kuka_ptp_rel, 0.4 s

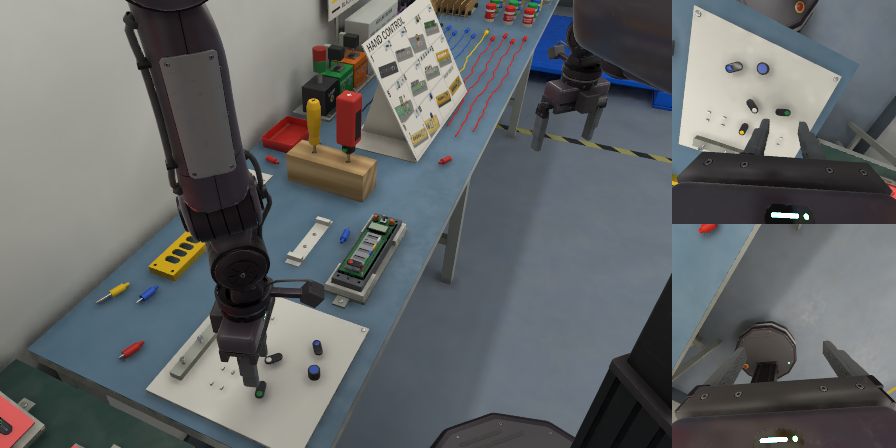R joints -9 0 -5 102 -6 -93 10, 402 -186 935, 0 0 -100, 0 -100 0, 110. L joints 52 89 -131 96 -11 -6 -25, 135 505 857, 0 0 -100, -89 45 0, 41. Torso joints 944. Base. Camera -353 550 1493, 74 -25 -63, -33 -94 -1

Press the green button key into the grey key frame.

R: PTP_REL {A1 -0.15, A2 0.01, A3 0.04, A4 0.08, A5 -0.01, A6 0.11, A7 -0.02}
L: PTP_REL {A1 -12.29, A2 -8.76, A3 6.69, A4 -8.25, A5 5.28, A6 1.13, A7 4.03}
